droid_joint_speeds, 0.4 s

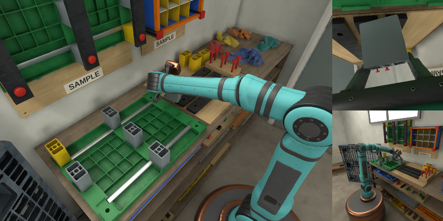R joints -7 -1 112 -57 66 100, 688 -91 139, 29 -73 -61, 93 36 1, 76. Camera 88 510 788, 53 -48 -70, -67 -74 1

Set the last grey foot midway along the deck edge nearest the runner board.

[-0.17, 0.03, 0.01, 0.14, 0.42, 0.36, 0.37]
